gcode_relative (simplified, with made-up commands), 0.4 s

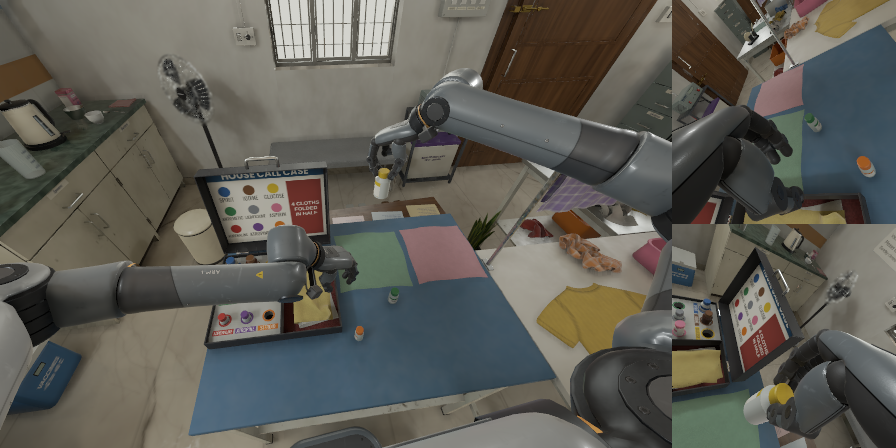R 613 -235 407, 0 0 -100, 75 66 0, 19, tips 17 28 123, 25 64 124, 6 63 124, -14 43 57. L 454 -89 200, -2 0 -100, -38 93 1, 37, tips 17 -20 123, 26 -73 125, 6 -74 124, -13 -40 66. Base. Head -11 46. Camera 130 -16 754, 68 -14 -72, -20 -98 0

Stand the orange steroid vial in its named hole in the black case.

T1 G91 G1 X0.0 Y0.0 Z0.0 A0.0 B0.0 C0.0 S4.4
T2 G91 G1 X-46.4 Y-28.4 Z-52.6 A0.1 B0.0 C-10.6 S37.2
